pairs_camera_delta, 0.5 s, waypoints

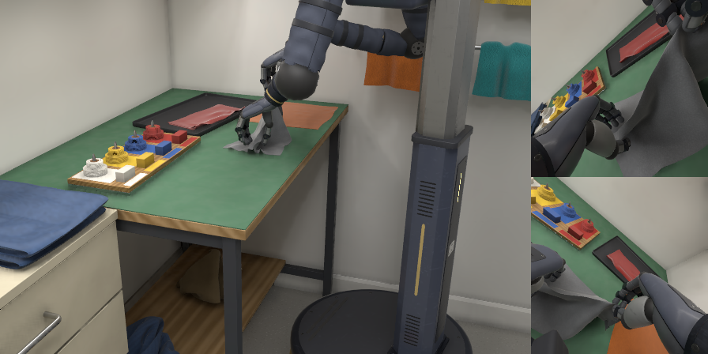R 25 -255 1851, 0 93 38, -94 -13 32, 0, tips 16 43 122, 21 56 124, 4 54 124, -12 52 122, -28 54 109. L -25 -106 1755, 0 93 38, 94 14 -32, 29, tips 15 -25 125, 21 -69 125, 4 -68 125, -13 -69 122, -28 -71 110. Base. Camera 596, 0 -93 -38

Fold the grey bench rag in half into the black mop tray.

R: position x=+0 y=+0 z=+0 thumb thumb_x=+0 thumb_y=+7 thumb_z=-3 index index_x=-1 index_y=-4 index_z=-1 middle middle_x=+0 middle_y=-1 middle_z=+0 ring ring_x=+0 ring_y=+1 ring_z=+0 little little_x=+0 little_y=+1 little_z=+0 | L: position x=-1 y=+6 z=+3 grip=-11 thumb thumb_x=+1 thumb_y=-11 thumb_z=-2 index index_x=+0 index_y=+4 index_z=-1 middle middle_x=+0 middle_y=+3 middle_z=-1 ring ring_x=+0 ring_y=+5 ring_z=+0 little little_x=+1 little_y=+6 little_z=+0 | base forward=+0 left=+0 turn_left=+0.0
